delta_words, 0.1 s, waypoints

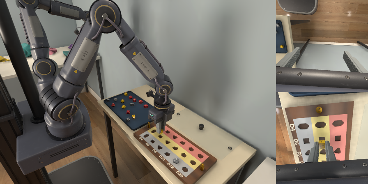R 91 521 574, 0 100 0, 79 -1 61, 15. L -313 324 1129, 0 100 0, -53 0 85, 110. Base. Camera 1363, -1 49 87, 100 2 0

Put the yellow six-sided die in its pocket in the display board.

R right 1 down 12 close 15 L right 0 tipaway 0 B500500500
